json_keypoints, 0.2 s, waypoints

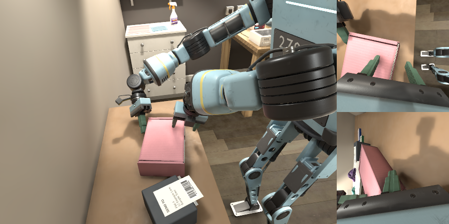R 583 -148 35, 2 79 -61, 48 -54 -69, 0. L 429 -83 74, 13 -40 -91, -93 26 -24, 70. Base. Camera 584 481 579, -14 -79 -60, -97 22 -6
{"right": {"points": [580.9, -243.1, 108.4, 578.5, -142.4, 42.3, 588.2, -153.2, 28.5]}, "left": {"points": [414.1, -35.5, 182.7, 387.3, -71.2, 62.6, 471.6, -94.8, 84.6]}, "base": [0.0, 0.0, 0.000]}

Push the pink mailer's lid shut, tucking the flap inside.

{"right": {"points": [581.0, -243.1, 108.4, 578.6, -142.4, 42.4, 588.4, -153.4, 28.4]}, "left": {"points": [413.8, -35.6, 178.9, 386.5, -71.1, 58.9, 470.5, -94.5, 80.3]}, "base": [-0.1, 0.2, 0.000]}
